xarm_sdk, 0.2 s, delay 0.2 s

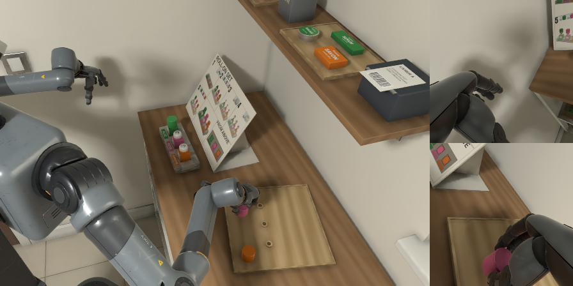R 452 -430 76, 1 -1 -100, 98 -20 1, 32, tips 17 22 123, 26 69 125, 6 71 124, -13 41 62. L 543 236 237, 0 0 -100, -97 -26 0, 96, tips 17 13 122, 29 -106 123, 6 -107 125, -18 -107 121. Camera -224 -674 1059, 64 33 -70, 48 -88 2
right.set_servo_cartesian([451.7, -429.9, 75.9, 179.6, 0.2, 78.5])
right.set_gripper_position(279)
right.move_thumb(16.6, 21.9, 123.3)
right.move_index(25.5, 69.2, 124.7)
right.move_middle(5.6, 70.7, 124.5)
right.move_ring(-13.2, 40.7, 61.9)
left.set_servo_cartesian([543.4, 235.8, 237.3, 179.9, 0.0, -74.9])
left.set_gripper_position(850)
left.move_thumb(16.9, 12.6, 122.0)
left.move_index(29.1, -106.0, 123.5)
left.move_middle(5.6, -106.9, 124.6)
left.move_ring(-18.0, -107.0, 121.0)

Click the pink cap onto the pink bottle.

right.set_servo_cartesian([492.7, -347.4, 104.8, 179.5, 0.0, 81.5])
right.set_gripper_position(147)
right.move_thumb(19.1, 45.4, 116.8)
right.move_index(24.5, 57.2, 121.2)
right.move_middle(5.6, 58.6, 119.9)
right.move_ring(-13.3, 41.2, 57.4)
left.set_servo_cartesian([544.1, 236.2, 236.7, 179.9, 0.0, -74.9])
